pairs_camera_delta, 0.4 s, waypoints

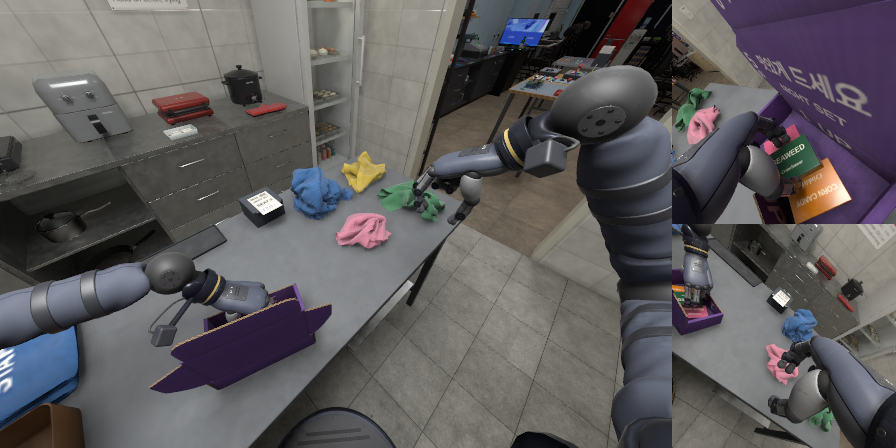R 188 -23 414, 0 72 70, -75 -46 47, 41, tips 15 19 124, 23 75 125, 6 75 125, -10 41 66, -21 39 59. L -178 234 515, 4 77 64, -99 11 -7, 51, tips 15 -13 125, 24 -79 126, 6 -79 126, -10 -41 66, -21 -39 59. Base. Camera 1418, 0 -72 -70

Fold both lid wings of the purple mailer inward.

R: position x=+0 y=+0 z=+0 grip=+1 thumb thumb_x=+1 thumb_y=+1 thumb_z=+0 index index_x=+0 index_y=+0 index_z=+0 middle middle_x=+0 middle_y=+0 middle_z=+0 ring ring_x=+0 ring_y=+0 ring_z=+0 little little_x=+0 little_y=+0 little_z=+0 | L: position x=-12 y=-74 z=-44 rotation rx=+0.7 ry=-4.1 rz=-3.3 grip=-19 thumb thumb_x=+0 thumb_y=-9 thumb_z=-1 index index_x=+0 index_y=+9 index_z=-1 middle middle_x=+0 middle_y=+9 middle_z=-1 ring ring_x=+0 ring_y=+0 ring_z=+0 little little_x=+0 little_y=+0 little_z=+0 | base forward=+0 left=+0 turn_left=+0.0
